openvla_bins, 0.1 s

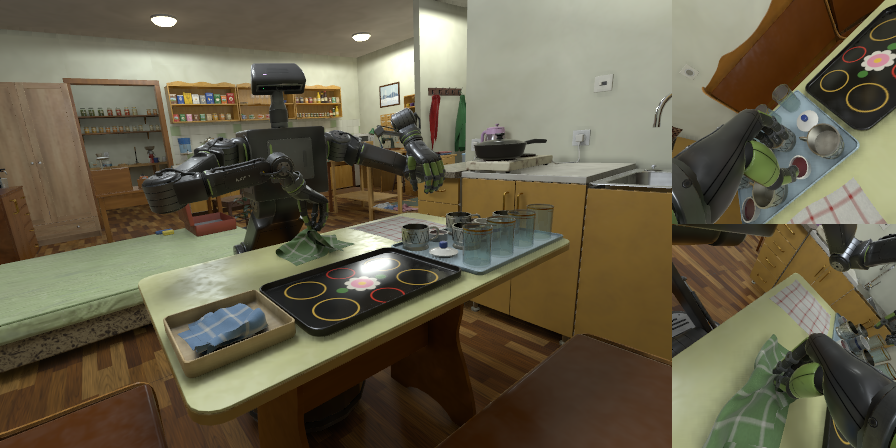R -70 9 1081, 7 97 22, 75 -20 63, 0, tips 16 39 125, 24 51 126, 4 49 125, -12 47 122, -27 49 110. L 252 -107 1040, 7 97 24, -43 -19 88, 43, tips 14 -18 124, 21 -76 125, 4 -76 125, -12 -77 121, -28 -79 109. Base. Camera 328, -7 -97 -23

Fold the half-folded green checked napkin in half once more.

128 131 129 128 128 128 1 128 128 128 128 128 128 128 128 128 128 128 128 128 128 128 128 128 128 128 128 128 115 128 128 128 128 128 128 128 128 128 128 128 128 128 128 128 128 128 128
